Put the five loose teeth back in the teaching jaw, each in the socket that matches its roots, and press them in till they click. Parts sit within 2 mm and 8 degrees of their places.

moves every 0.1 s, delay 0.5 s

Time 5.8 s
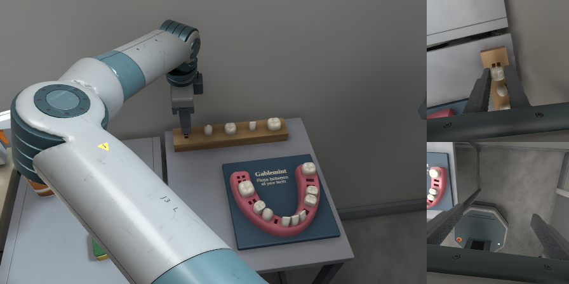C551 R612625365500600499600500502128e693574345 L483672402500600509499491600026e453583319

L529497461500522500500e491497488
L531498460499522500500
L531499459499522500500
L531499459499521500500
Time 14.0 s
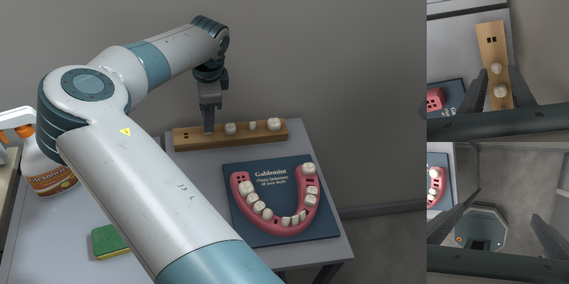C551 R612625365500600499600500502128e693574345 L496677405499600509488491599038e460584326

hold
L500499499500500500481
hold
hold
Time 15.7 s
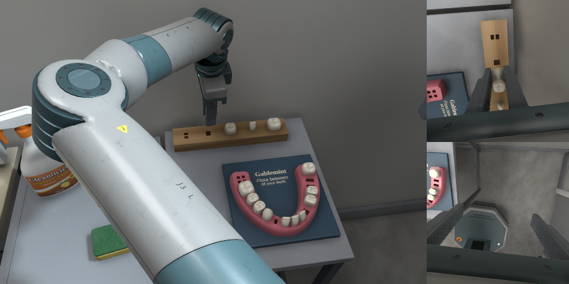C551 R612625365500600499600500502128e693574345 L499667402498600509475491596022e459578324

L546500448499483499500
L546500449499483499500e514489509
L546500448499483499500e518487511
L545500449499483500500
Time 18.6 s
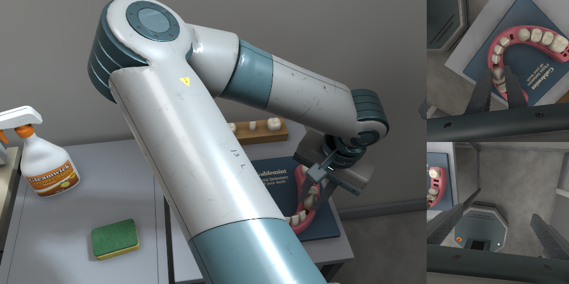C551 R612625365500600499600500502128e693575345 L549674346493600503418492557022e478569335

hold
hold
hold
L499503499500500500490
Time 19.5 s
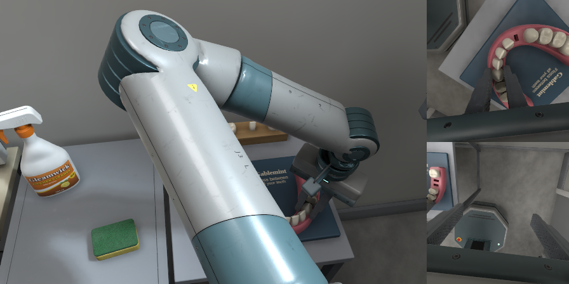C551 R613625365500600499600500502128e693574345 L549680345493600503418492557022e479573337

L499509499
L499502499
L499498499
L499495499
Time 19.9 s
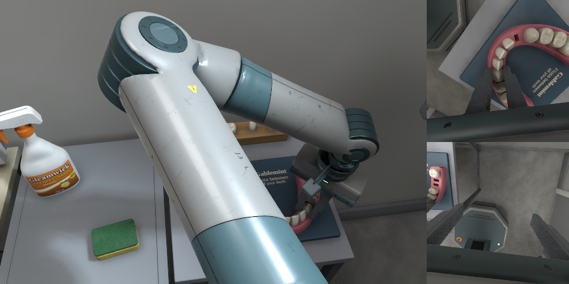C551 R613625365500600499600500502128e693574345 L549681345493600504418492557022e479574337

hold
hold
hold
hold
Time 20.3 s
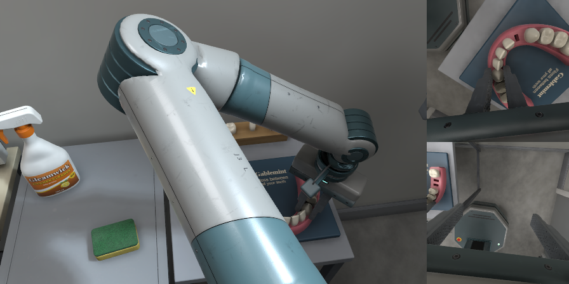C551 R613625365500600499600500502128e693575345 L549681346494600503418493557021e479574337

hold
L500495499500500501511
hold
hold
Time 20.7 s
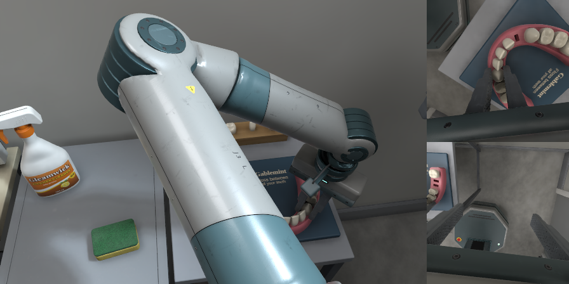C551 R613625365500600499600500502128e693574345 L549681345493600503418493557021e479574337

hold
L500499499
L500490499
L500479500
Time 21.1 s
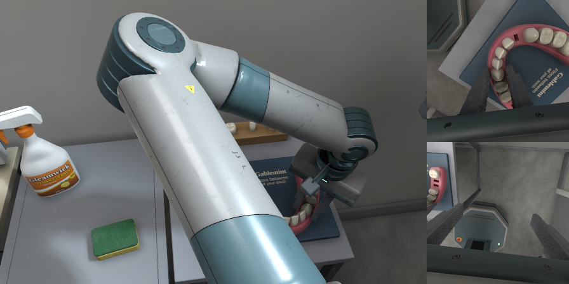C551 R612625365500600499600500502128e693574345 L549680346493600503418493557032e479573337

L497469505501505500500e492478489
L491466514501511500512
L482475528500517500500
L474489541500519500500
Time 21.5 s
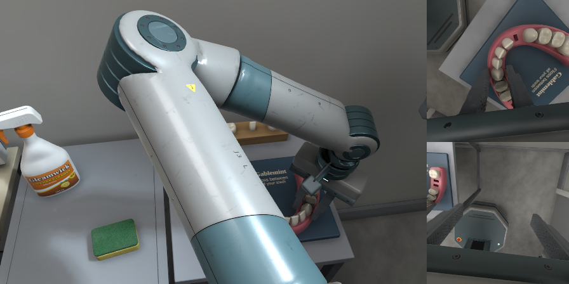C551 R612625365500600499600500502128e693574345 L549679345493600503418492557032e479572337

L468500549500519500500
L466504553500519500500e482512492
L466504553501520500500
L466504553501520500500
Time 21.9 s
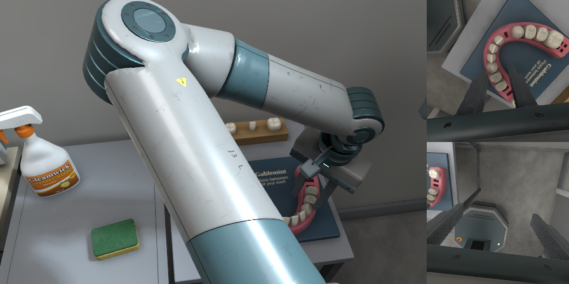C551 R613625365500600499600500502128e693574345 L546669350493600504425492566044e475566332

L466504553501520500500
L466504553501520500500e496516502
L466504553501520500500e499516504
L467504553502520500500e503516507
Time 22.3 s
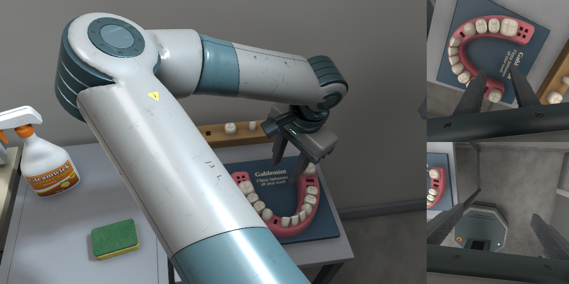C551 R612625365500600499600500502128e693574345 L535669368495600505443493582044e468569329

L469504549502518500500e506516509
L472504544502516500500e508515510
L479502534501513500500
L486501524501509500500
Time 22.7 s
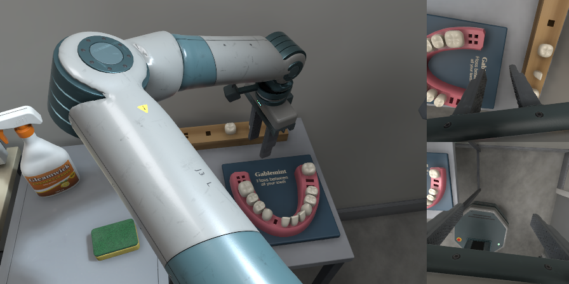C551 R612625365500600499600500502128e693574345 L523671387497600506464494593044e465575329

L493500513501505501500
hold
hold
hold
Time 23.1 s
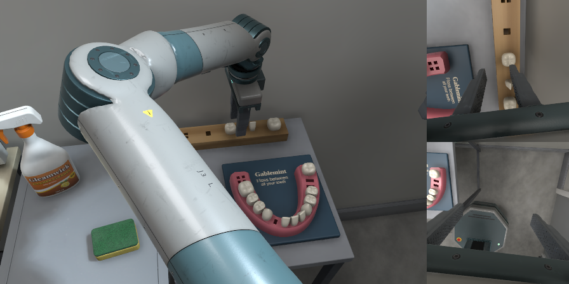C551 R612625365500600499600500502128e693574345 L512673403499600507483493598044e467580331

hold
hold
L501506499
L501514499
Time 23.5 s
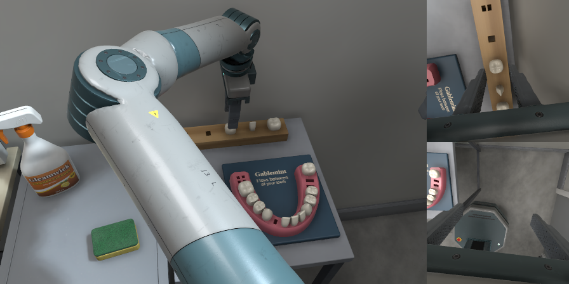C551 R612625365500600499600500502128e693574345 L510673407499600507488493599044e468581332

L501522499
L500525499
L500522499500500499500
L500517498
L501509499
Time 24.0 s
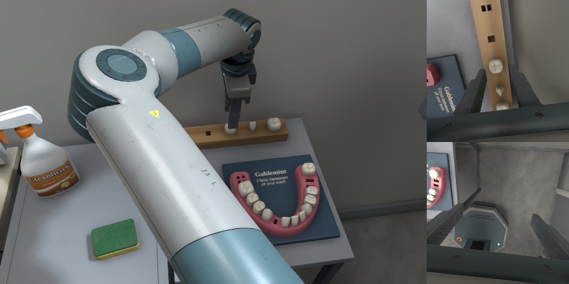C551 R612625365500600499600500502128e693574345 L510674407499600508488492599044e468582332

hold
hold
L501499499501500500483
hold
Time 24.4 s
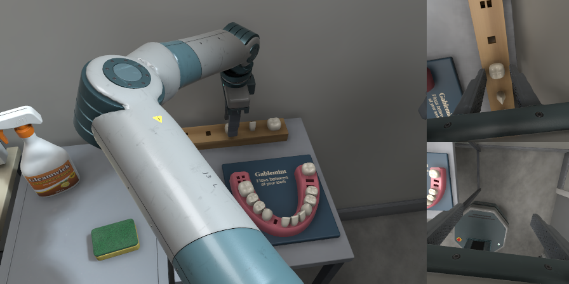C551 R612625365500600499600500502128e693574345 L510683407499600507488493599044e468587333

hold
hold
L500497499
L500489499500500500497e504492502
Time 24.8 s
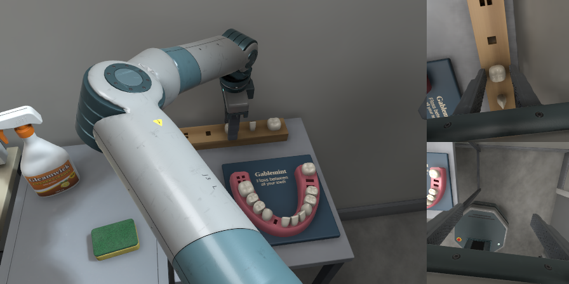C551 R612625365500600499600500502128e693574345 L511684407500600508488492599044e468588333

L500479499500502500500e503488501
L501472499500508501500
L501470498500515501500
L501472496500520500500
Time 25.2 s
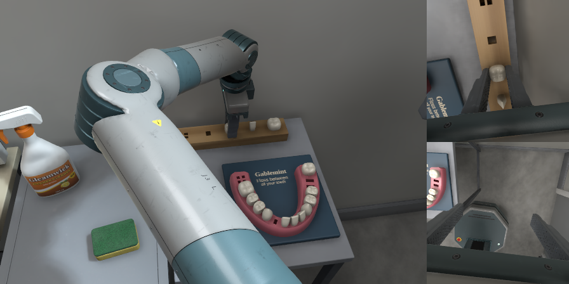C551 R612625365500600499600500502128e693574345 L511684407500600508488492599029e468588333

L501475495500522500500
L502478492500523500500
L502480489500523500500
L502483485500523500500
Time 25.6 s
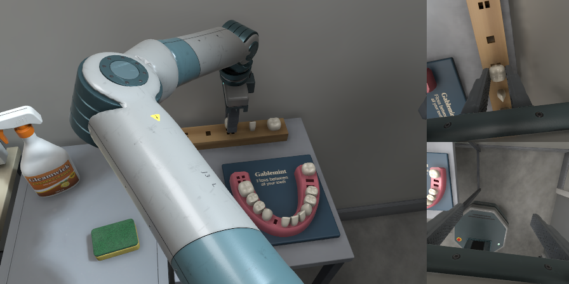C551 R612625365500600499600500502128e693574345 L511677407500600508496492600029e468583332

L503487482500523500500e492494492
L503491478500523500500
L504494476499523500500
L504496473499522500500
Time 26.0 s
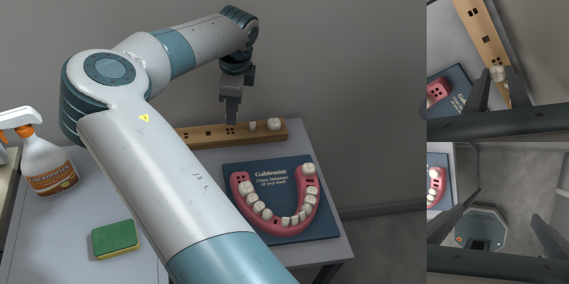C551 R612625365500600499600500502128e693574345 L511669404502600508523492597029e465580329

L504498472500522500500
L504499471500522500500
L504499470500523500500
L504498470500523500500e489501489
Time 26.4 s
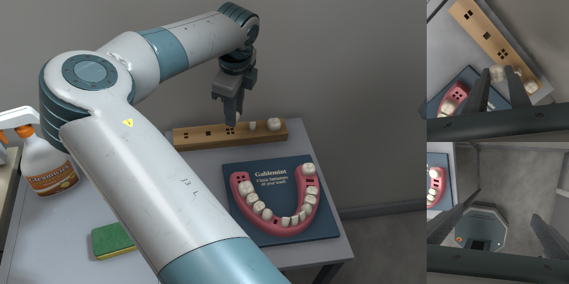C551 R612625365500600499600500502128e693574345 L512665398504600507549492587029e460578325

L505499470500523500500e490499489
L504499470500523500500
L505499470499523500500
L504500470499523500500
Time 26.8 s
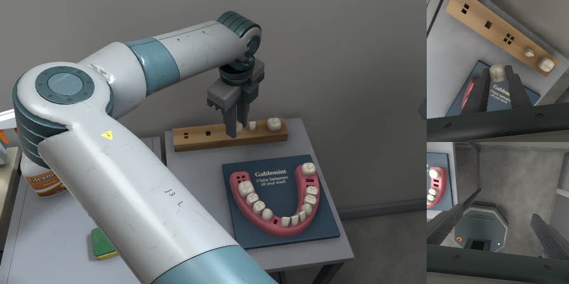C551 R612625365500600499600500502128e693574345 L513665388506600506571492570029e455579320

L504501471499522500500
L504504474500521500500
L503505478500518500500
L502504486500512500500
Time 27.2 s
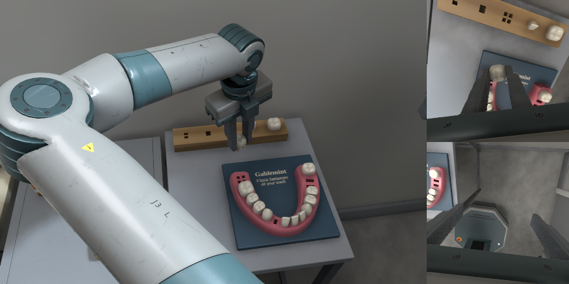C551 R612625365500600499600500502128e693575345 L514665378507600504588492547029e451579316

hold
hold
hold
L501507498e502501503
